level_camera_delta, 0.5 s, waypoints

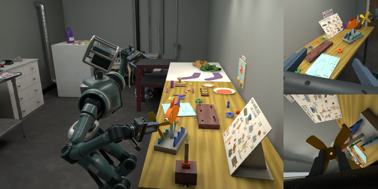R 51 524 1071, 84 11 53, -26 94 22, 27. L -11 368 1852, 58 27 -77, -79 44 -44, 110. Base. Camera 709, -1 32 95, 100 3 0

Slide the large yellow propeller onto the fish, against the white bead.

R514507498500501500473 B500500500
